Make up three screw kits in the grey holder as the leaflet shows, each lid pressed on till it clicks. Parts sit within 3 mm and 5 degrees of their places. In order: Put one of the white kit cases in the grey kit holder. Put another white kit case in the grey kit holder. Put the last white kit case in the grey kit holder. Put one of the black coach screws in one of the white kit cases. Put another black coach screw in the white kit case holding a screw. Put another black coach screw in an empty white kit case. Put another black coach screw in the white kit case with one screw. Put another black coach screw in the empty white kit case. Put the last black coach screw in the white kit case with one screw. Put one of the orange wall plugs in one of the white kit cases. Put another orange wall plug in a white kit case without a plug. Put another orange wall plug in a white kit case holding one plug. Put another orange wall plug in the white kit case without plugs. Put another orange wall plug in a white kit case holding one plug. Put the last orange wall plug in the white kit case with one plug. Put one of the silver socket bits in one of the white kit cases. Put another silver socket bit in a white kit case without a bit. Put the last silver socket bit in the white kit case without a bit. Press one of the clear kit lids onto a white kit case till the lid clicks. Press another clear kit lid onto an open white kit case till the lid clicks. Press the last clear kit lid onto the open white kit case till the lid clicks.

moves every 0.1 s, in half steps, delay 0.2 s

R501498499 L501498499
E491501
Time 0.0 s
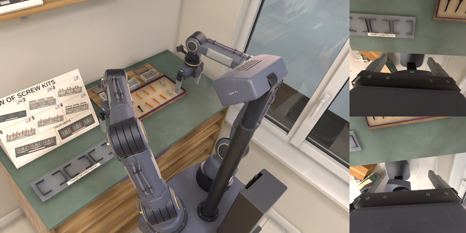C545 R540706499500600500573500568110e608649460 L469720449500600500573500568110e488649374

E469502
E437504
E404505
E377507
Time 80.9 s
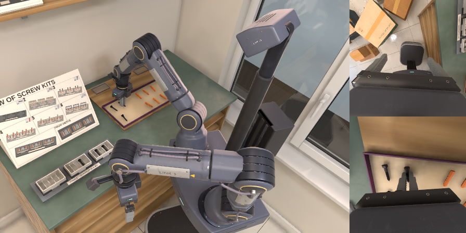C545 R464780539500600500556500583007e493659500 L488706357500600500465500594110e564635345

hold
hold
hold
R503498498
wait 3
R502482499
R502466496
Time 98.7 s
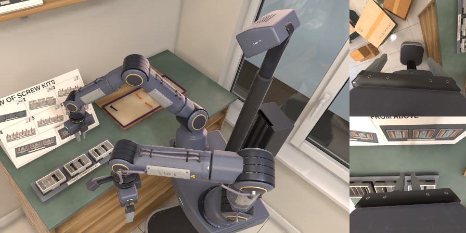C545 R427765465500600500565500576016e486656456 L488706357500600500465500594110e564635345

R545498597500496500500
R544498598500494500500
R545498599
R544500598500496500500
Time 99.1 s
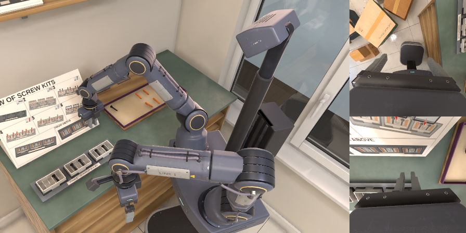C545 R437765489500600500562500578016e491651472 L488706357500600500465500594110e564635345

R545500597500496500500
R545500599500496500500
R543504596502496499500
R542510592502496499500
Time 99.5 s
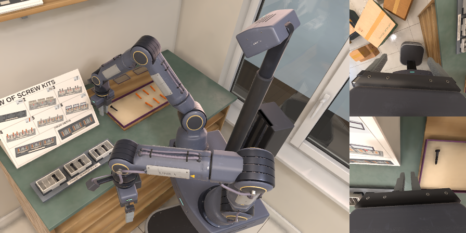C545 R445765508500600499560500580016e493651480 L488706357500600500465500594110e564635345

R536518578500496500500
R527522557501496502500
R515522529
R507512509
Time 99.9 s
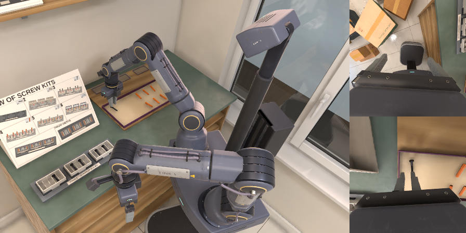C545 R453769527500600500558500582016e494653490 L488706357500600500465500594110e564635345

hold
hold
hold
hold
hold
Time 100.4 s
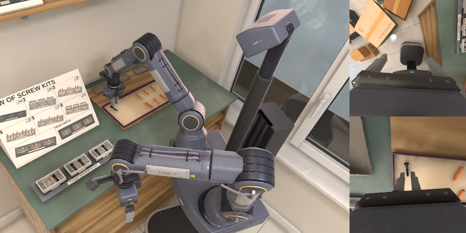C545 R454771529500600500557500582016e494655493 L488706357500600500465500594110e564635345

R503498498
hold
R502498499
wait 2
R502508499
R500520497
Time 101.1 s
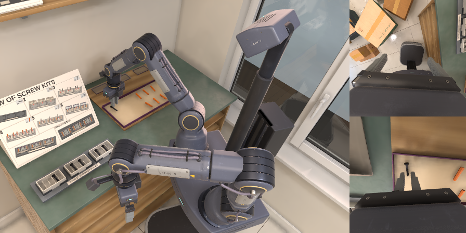C545 R454771529500600500557500582016e494655493 L488706357500600500465500594110e564635345

R500526497500498500500
R502528499
R502524499
R502520499
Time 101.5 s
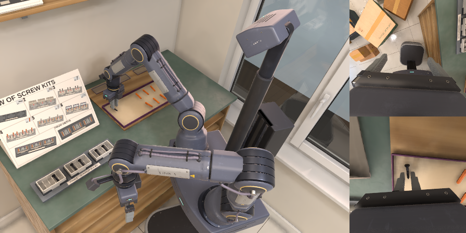C545 R454777529500600500556500583016e491658494 L488706357500600500465500594110e564635345

R503510500
hold
hold
R502498499500500500497
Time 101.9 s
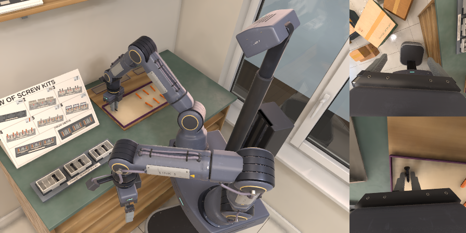C545 R454780529500600500556500583016e489660495 L488706357500600500465500594110e564635345

hold
hold
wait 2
R503498498500500500497
hold
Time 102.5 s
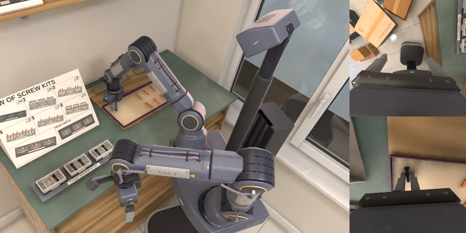C545 R454780529500600500556500583013e489660495 L488706357500600500465500594110e564635345

R502498499500500500497
hold
hold
hold
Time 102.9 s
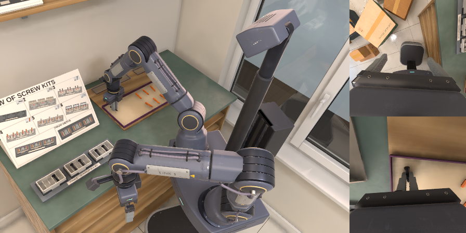C545 R454780529500600500556500583007e489660495 L488706357500600500465500594110e564635345

hold
R502482499
R500464497
R497448487
R489440473500502500500
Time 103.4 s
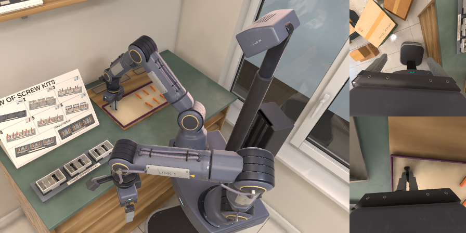C545 R454776529500600500556500583007e491658494 L488706357500600500465500594110e564635345

R475446446
R461458421500504500500
R453476407500504500500
R451488401500506500500
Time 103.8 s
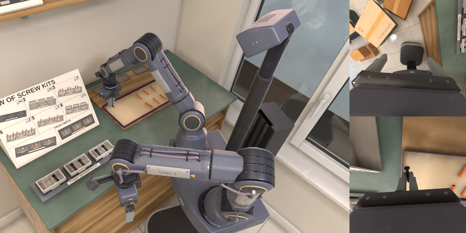C545 R450766521500600500557500582007e494653489 L488706357500600500465500594110e564635345

R451496401500506500500
R453496405500504500500
R453498405500504500500e476510443
R451498401500504503500e475514439
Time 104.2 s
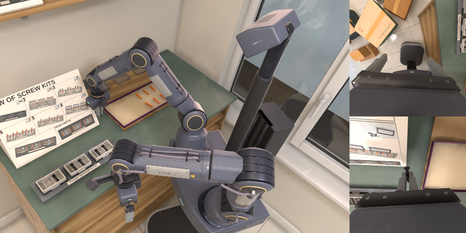C545 R439764500501600500561499580007e492652478 L488706357500600500465500594110e564635345

R451498401498504501500e476518443
R452498403500504500500e478522446
R452500403500506500500
R452500400
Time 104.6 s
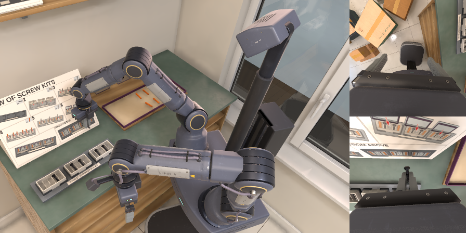C545 R428764478501600500563500578007e487654466 L488706357500600500465500594110e564635345

R452498403498504501500
R451498406500504503500
R450498404501506502500
R449498400500506500500
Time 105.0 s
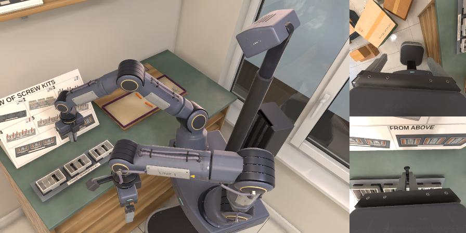C545 R417764457500600500566500575007e482660454 L488706357500600500465500594110e564635345

R453498402498504501500
R457500399498504501500
R467500396498504501500
R480500396500504500500
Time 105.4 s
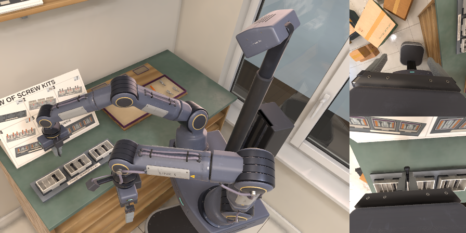C545 R406764435500600500569500573007e477670443 L488706357500600500465500594110e565635345

R495502400
R506510414500502503500
R509518440
R507522469
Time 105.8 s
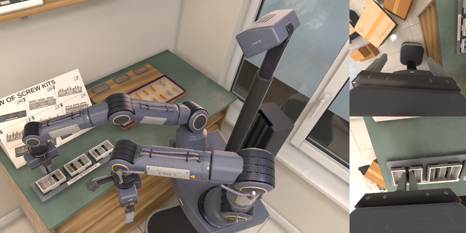C545 R403765414501600500570499571007e475682433 L488706357500600500465500594110e565635345

R503516490
hold
hold
hold
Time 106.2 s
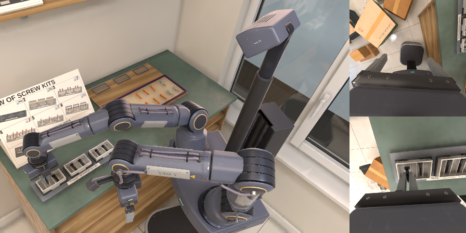C545 R403769407500600500571500571007e475686429 L488706357500600500465500594110e565635345

hold
hold
R502498503
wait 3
R501504502500502500500
R501510502
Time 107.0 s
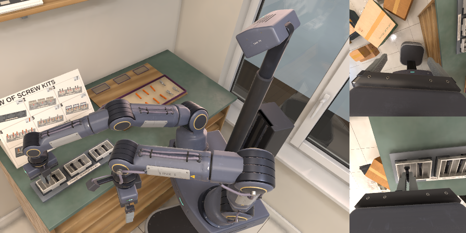C545 R403769407500600500571500571007e475685429 L488706357500600500465500594110e565635345

R501516502
R503520500
R503522500
R501520502499500498508
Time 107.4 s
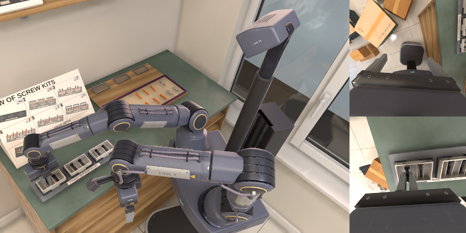C545 R403772408500600500571500570007e475687429 L488706357500600500465500594110e565635345

R501512502
R501502502500500500500
R503498500
hold
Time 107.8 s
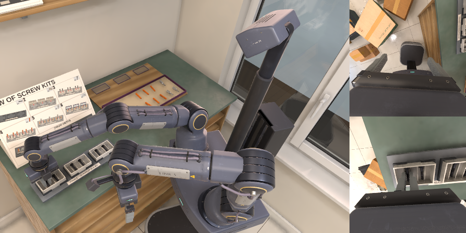C545 R403775408501600500571500570015e474689429 L488706357500600500465500594110e565635345

hold
hold
R503482500
R505468503500500500503
R512460519
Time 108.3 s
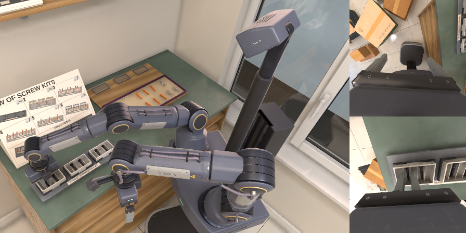C545 R403774408500600500571500570015e474689429 L488706357500600500465500594110e565635345

R522462538
R536468566500502500500
R550478586
R555488596500502500500e529430533
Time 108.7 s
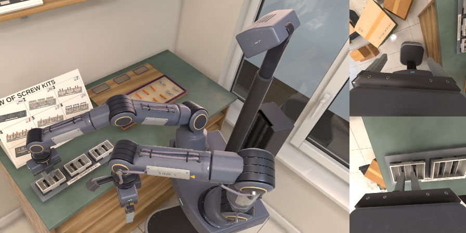C545 R408767415500600500572500570018e478677433 L488706357500600500465500594110e565635345

R558494600500504500500e527440537
R558496600
R558498600502502499500
R557498598502502499500
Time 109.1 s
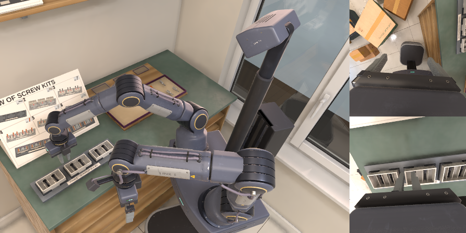C545 R418765434500600499573501568018e483665439 L488706357500600500465500594110e565635345

R558498600502504499500
R557498598500504500500
R556498601
R557498598500502500500
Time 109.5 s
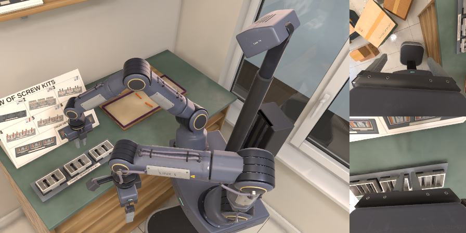C545 R430765455500600500574500567018e488655450 L488706357500600500465500594110e564635345

R557498598502504499500
R557498598
R557498598500502500500
R558498600500504500500
